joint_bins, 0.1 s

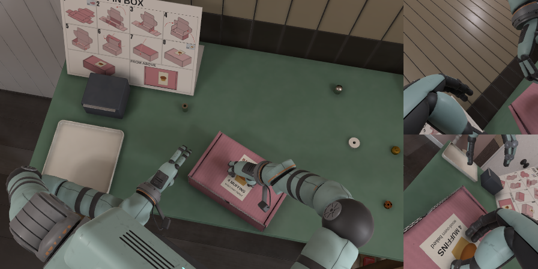R joints 106 26 -133 91 25 15 63, 431 2 96, 0 0 -100, 2 100 0, 40, tips 13 12 104, 18 65 105, 3 65 105. L joints 9 45 -61 139 -29 -92 107, 354 151 165, 71 1 -71, -71 -1 -71, 70, tips 12 2 105, 18 -80 105, 3 -80 106. Torso joints 298. Base. Camera 69 -108 1347, 30 21 -93, 57 -82 0

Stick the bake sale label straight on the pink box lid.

130 131 129 135 129 124 128 127 128 128 128 128 128 128 128 128 128 128 128 128 128 128 128 128 221 128 128 128 128 128 128 128 128 128 128 128 128 128
